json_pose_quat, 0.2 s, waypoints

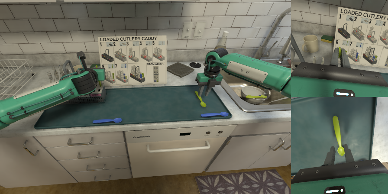R 682 -350 976, 0 0 -100, 2 -100 0, 26. L 766 205 1098, 97 2 -26, 1 -100 -4, 7. Base. Head -3 41. Camera 140 -5 1446, 75 -4 -66, -6 -100 0
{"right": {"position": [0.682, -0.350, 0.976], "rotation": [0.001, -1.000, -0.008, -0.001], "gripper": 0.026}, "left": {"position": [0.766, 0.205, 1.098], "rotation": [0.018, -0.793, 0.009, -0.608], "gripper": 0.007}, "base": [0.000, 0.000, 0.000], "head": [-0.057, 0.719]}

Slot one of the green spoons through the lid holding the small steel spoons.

{"right": {"position": [0.684, -0.349, 0.957]}, "left": {"position": [0.767, 0.205, 1.076], "gripper": 0.000}}
